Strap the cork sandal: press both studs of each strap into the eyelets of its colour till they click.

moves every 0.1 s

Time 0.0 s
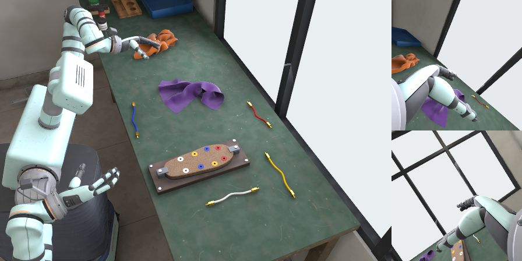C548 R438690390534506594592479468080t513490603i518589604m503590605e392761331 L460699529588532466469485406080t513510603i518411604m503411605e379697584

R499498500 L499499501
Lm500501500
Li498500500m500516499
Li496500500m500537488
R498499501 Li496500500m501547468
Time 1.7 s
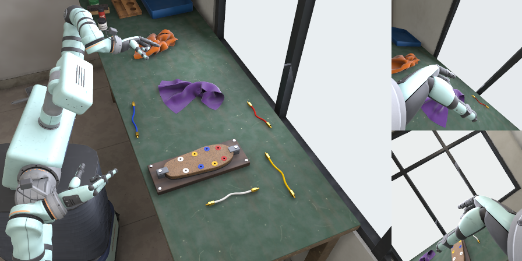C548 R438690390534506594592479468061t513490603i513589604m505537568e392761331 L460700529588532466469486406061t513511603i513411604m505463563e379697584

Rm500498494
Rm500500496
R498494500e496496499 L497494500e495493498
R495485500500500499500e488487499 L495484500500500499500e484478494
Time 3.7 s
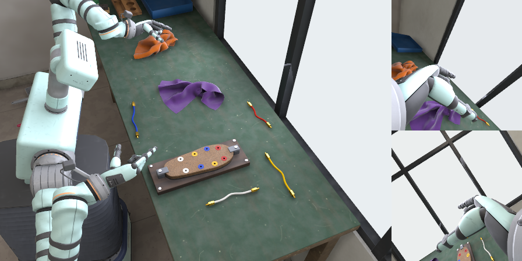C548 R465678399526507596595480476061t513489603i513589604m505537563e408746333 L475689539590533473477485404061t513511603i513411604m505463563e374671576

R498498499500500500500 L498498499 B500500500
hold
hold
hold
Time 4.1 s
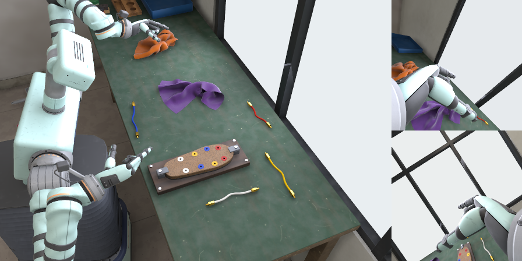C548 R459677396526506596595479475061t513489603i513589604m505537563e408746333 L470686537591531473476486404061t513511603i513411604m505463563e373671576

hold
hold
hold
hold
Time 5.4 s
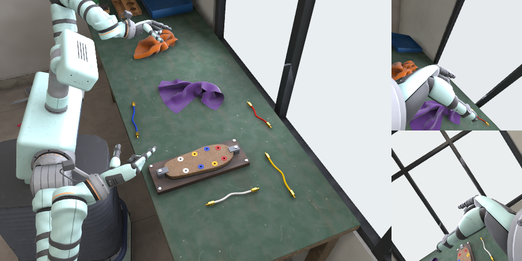C548 R462678397526506596595480475061t513489603i513589604m505537563e408746333 L472688538591532473477486404061t513511603i513411604m505463563e374671576

Le493492491
Rt500502501i500498501 Lt500498501i500502501e491491488
R500499499501499502500t500507501i500493501 L499499501499500500500t500493501i500507501
R503500500503498504500t500510498i500489496 L499501503496499500500t500490498i500511496e504503505
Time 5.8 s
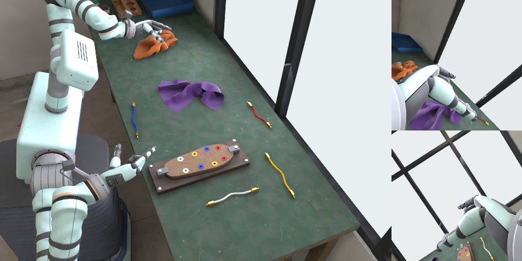C548 R462678397526506596595482476058t513491604i513586605m505537563e409746333 L472688538591532473477485404057t513509604i513414605m505463563e371669573

R509502501507497510500t500512494i500488492 L500503507490497501500t500488494i500512492e511513516
R515505502510495517500i500491489 L502507511485495502500i500509489e514519521
R520507504512493522500i500491489 L504511514480493502500i500509489e513521521
R501500497501500501500t496498492i500490493 L500497495504501500500t496502492i500510493e498495495
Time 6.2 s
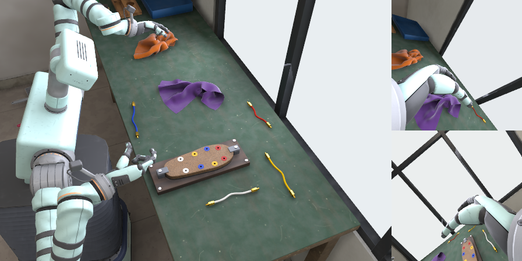C548 R464678398522502597597492478033t516509604i513572597m505537563e409745333 L473690542592529472482468407033t516491604i513428597m505463563e376676581

R500500497t499496490i501490497 Lt499504490i501510497e492486486
Rt499499488i501494499 Lt499501488i501506499
Rt500507492i501495500 Lt500493492i501505500
Rt501511495 Lt501489495
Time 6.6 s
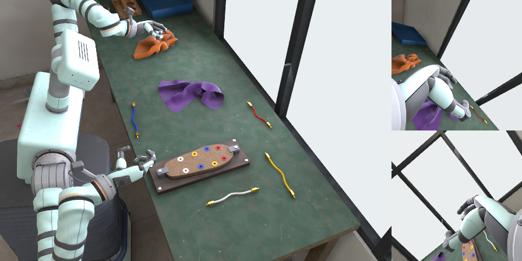C548 R465679398522501598597493478028t513508593i514561592m505537563e409746333 L473689541591531473480475405028t513492593i514439592m505463563e373673578

Rt501510497 Lt501490497
Rt501505499i500499500 Lt501495499i500501500
hold
Rt500501500 Lt500499500
Rt500503500 Lt500497500
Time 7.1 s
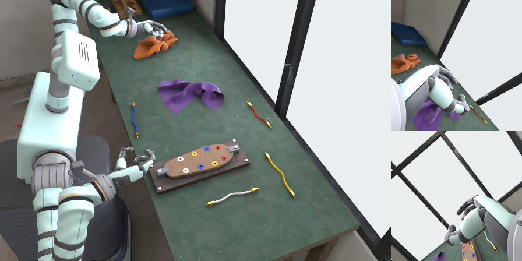C548 R465679398522501598597493478017t514518591i514559592m505537563e409746333 L473689541591531473480475405017t514482591i514441592m505463563e373673578

Rt499501499i500497499m500500499 Lt499499499i500503499m500500499
Rt500501500i500499500 L498501499499501501500t500499500i499500500
Rt500501500 L498506501497502504500t500499500i500499500
Ri500501500 L498515502494504511500i500499500
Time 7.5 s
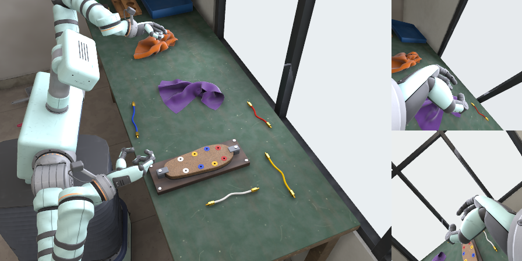C548 R465679398522501598597493478014t514520591i514558592m505537562e409746333 L473692541589534470479471407015t514480591i514441592m505463562e374674579

L498523502491507517500m500500501
L497528499488510519500
L496530495486513520500
L495529489485516520500
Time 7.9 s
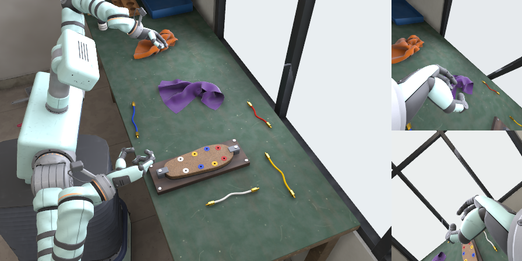C548 R465679398522501597597493478014t514521591i514558591m505537562e409746333 L472706539569550447476447419014t514480591i514441591m505463563e379685587

L494526484485518519500
L493521480485519516500
L492516478484520514500
L491511476482521512500
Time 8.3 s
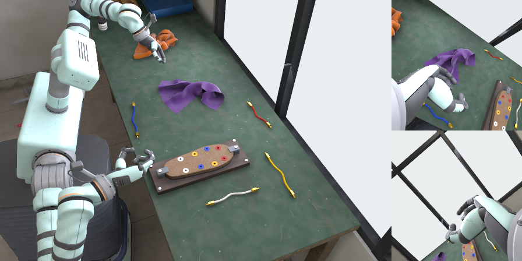C548 R465679398522501597597493478014t514521591i514558591m505537562e409746333 L468715530537546420471424442014t514480591i514441591m505463563e384692591

L492507474481522510500
L492503473481522508500
L491500473481522507500
L492496475482519505500
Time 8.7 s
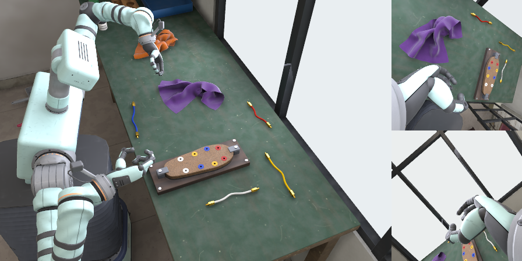C548 R465679398522501597597493478014t514521591i514558591m505537562e409746333 L464716519507526404468409473014t514480591i514441591m505463563e392699594

L494495479484516504500
L495495485489511502500
L497496491494506501500
R499499498
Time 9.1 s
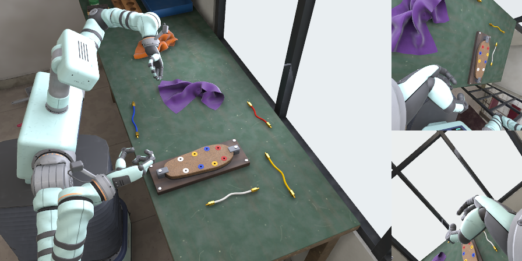C548 R465679398522501597597493478014t514521591i514558591m505537562e409746333 L462714513488508401469405496014t514480591i514441591m505463563e399707595

L499498498499501500500
hold
hold
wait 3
L497498497
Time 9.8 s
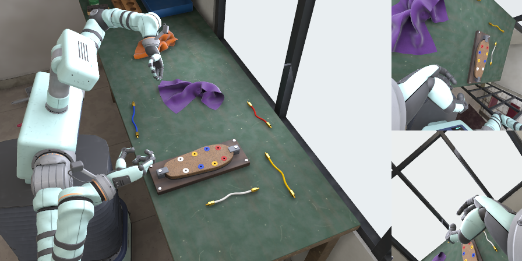C548 R465679398522501597597493478014t514521591i514558591m505537562e409746333 L462714513488508401469405496014t514480591i514441591m505463563e399707595

hold
hold
hold
B499503500
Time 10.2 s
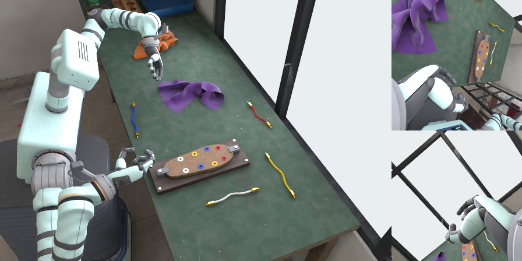C548 R465679398522501597597493478014t514521591i514558591m505537562e409746333 L462714513488508401469405496014t514480591i514441591m505463563e399707595

B498514500
L498498500 B496527500
R497497507499500499500 B494535500
B494532500
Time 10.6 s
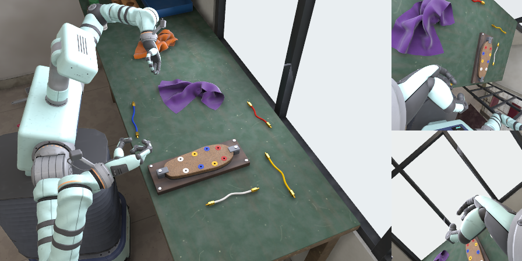C548 R461679409522501597597492478014t514521591i514558591m505537562e407745342 L458714524488508401469405496014t514480591i514441591m505463563e396707605

R498498502 B496520500
B501506506
B507497521
B513494538
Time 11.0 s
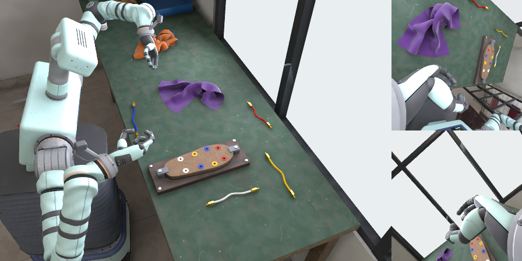C548 R465679415518501598598492482014t514520591i514558591m505537562e410746349 L457713529492508401469405494014t514480591i514441591m505463563e394708611

B516493549
B516494551
B513495543
B508497526
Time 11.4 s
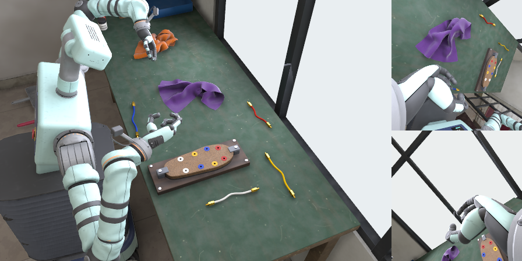C548 R479679431504502600600492496014t514520591i514558591m505537562e434746356 L456714543506508400470405491014t514480591i514441591m505463563e380707613

B503496509
B502488503
B503475505
B505462509
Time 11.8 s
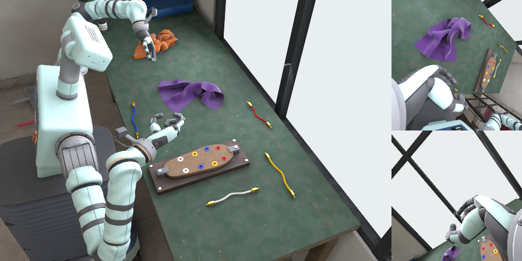C548 R482678427503502600600492498014t514520591i514558591m505537562e440746353 L456714538508507401470405490014t514480591i514441591m505463563e379707608

B507452512
B508445513
B508441514
B508442514
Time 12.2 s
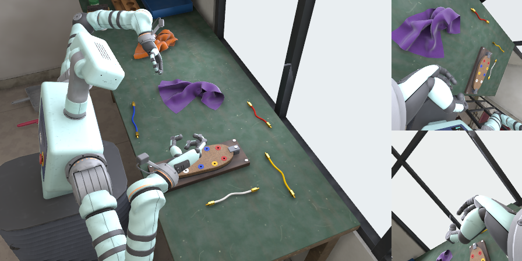C548 R494679410499501600600492501014t514520591i514558591m505537562e455746334 L464714521511508401470405489014t514480591i514441591m505463563e384707588

B508446513
B507453511
B505464509
B503477506
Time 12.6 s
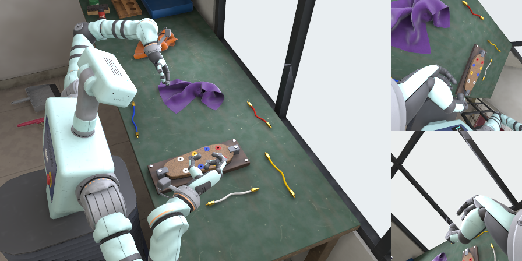C548 R506680394495501600600493505014t514520591i514558591m505537562e469746319 L473714504515508401471405487014t514480591i514441591m505463563e389707569

hold
hold
hold
hold
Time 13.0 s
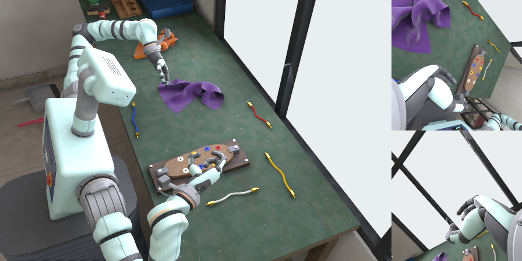C548 R506679395495502600600492505014t514520591i514558591m505537562e470746317 L472714505515508401471405488014t514480591i514441591m505463563e389707567

hold
hold
hold
hold
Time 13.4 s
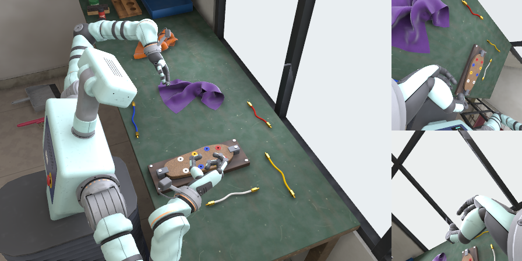C548 R506679394495501600600492505014t514520591i514558591m505537562e470746317 L472714504515508401471405488014t514480591i514441591m505463563e390707567

R499499502501499502500 L498499500500500501500
R501500504502499506500 L499498499500499502500
R504503508504497514500 L500497497500497505500
R506505512507496521500 L499496495501495508500
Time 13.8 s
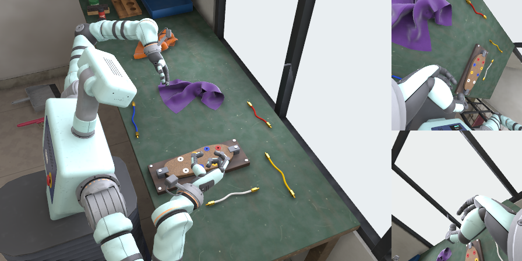C548 R507680396493497600600503508014t514520591i514558591m505537562e471745317 L472713503517509402475404487014t514480591i514441591m505463563e391708568

R507507515508496526500 L499495493501492512500
R508508517509495529500 L499494491501490515500
R508510517508496531500 L500493490501490516500
R509511517507497531500 L500493490501489517500
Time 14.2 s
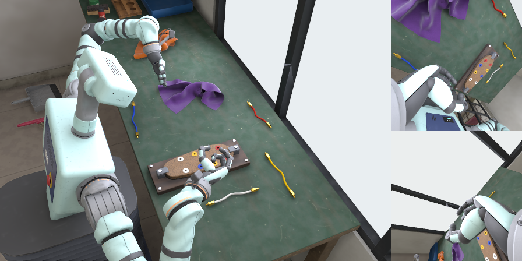C548 R512684405492478597586548518014t514520591i514558591m505537562e473742318 L473711499529516406501401483014t514480591i514441591m505463563e397707568

R509512516507499531500 L500493490502489518500
R508513516506500531500 L500494490502489518500
R507514516505500532500 L501494489501489518500
R507515515504501532500 L501495490501489518500
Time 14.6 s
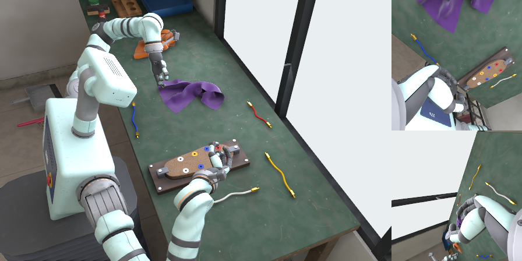C548 R516690412504468595554580525014t514520591i514558591m505537562e476737318 L474710495538528412531406484014t514480591i514441591m505463563e408706567

R507517514503502531500 L500496490501489518500
R507517513503504531500 L500496489501489518500
R506518512502505532500 L500496489501489518500
R505520512501505532500 L500497490501489518500
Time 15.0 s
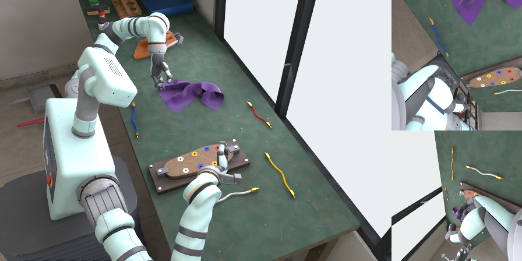C548 R521699418525471592512596527014t514520591i514558591m505537562e478732319 L475709491543542420558419490014t514480591i514441591m505463563e418704564

R504521511501506531500 L501498490501489518500
R503521510500507531500 L501498490501489518500
R503522509499508531500 L500499490501489518500
R502523507499509530500 L500500490501488518500
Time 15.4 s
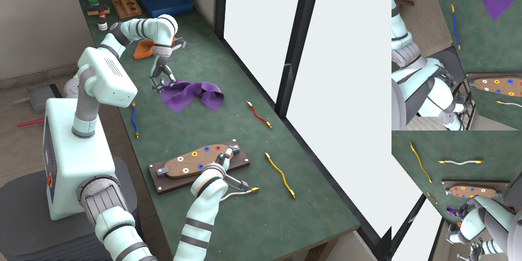C548 R523709422543485589475593528014t514520591i514558591m505537562e480725319 L475709487543554427577436499014t514480591i514441591m505463563e427702560

R501523506498511530500 L501500490501489518500
R500523505497511530500 L501500490501489517500
R499523504497512529500 L500501490501489517500
R498524502496513529500 L501502490501489518500
